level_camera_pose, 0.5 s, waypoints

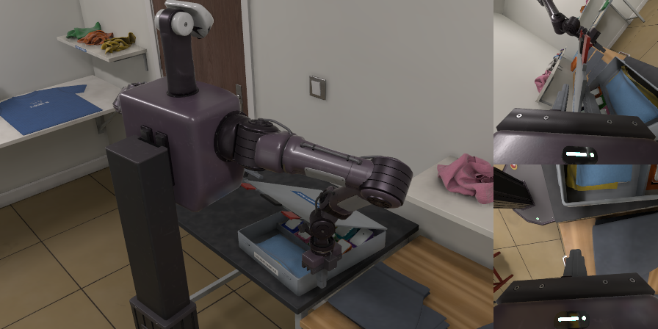R 151 1029 1163, 0 100 0, 81 0 58, 0. L -21 892 1526, 69 8 -71, -38 88 -27, 25. Base. Camera 1137, -3 48 88, 100 6 0
R538757541500600500581500558000 L495723632569508429462588473025 B500500500

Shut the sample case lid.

R538757541500600500581500558001 L488742627571504430480597485025
